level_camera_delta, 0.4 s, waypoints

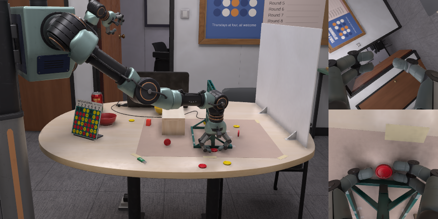R 217 568 1324, 2 99 13, -99 3 -10, 32, tips 0 -25 129, 12 24 130, -12 24 130. L -263 82 1966, 34 42 84, -58 80 -16, 32, tips 0 25 130, 12 -24 131, -12 -24 131. Base. Camera 570, 0 28 96, 100 0 0

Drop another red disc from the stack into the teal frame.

R499502500500500500490t500505500i500496501m500495500 L501500500t500501499i500501500m500500500 B500500500
